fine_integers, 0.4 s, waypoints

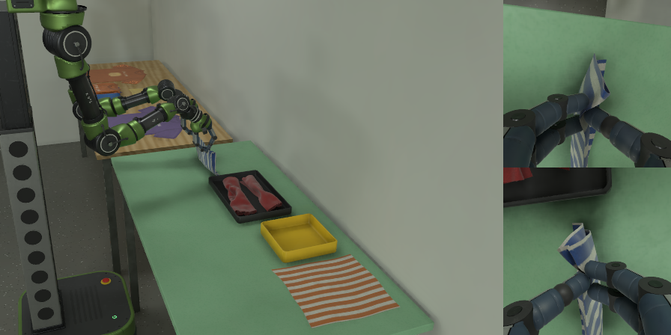R 598 -63 122, 21 0 -98, -98 1 -21, 0, tips 0 -6 142, 12 6 144, -12 7 144. L 600 138 121, 22 0 -98, 98 -1 22, 0, tips 0 6 142, 12 -7 145, -12 -8 145. Base. Camera -16 -2047 1014, 35 84 -43, 93 -37 3
59784,-6259,12207,-21022,21129,-2185,0,0,-620,14242,1152,638,14445,-1151,684,14392,59990,13825,12116,21172,20962,2332,0,0,573,14248,1152,-682,14451,-1152,-777,14492,0,0,0

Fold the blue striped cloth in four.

56265,-6023,9846,-20564,20671,-2952,33,0,316,13775,1152,65,14134,-1152,43,14218,56488,14041,9834,20722,20532,3013,0,0,-263,13829,1152,-9,14135,-1152,17,14171,1,7,1
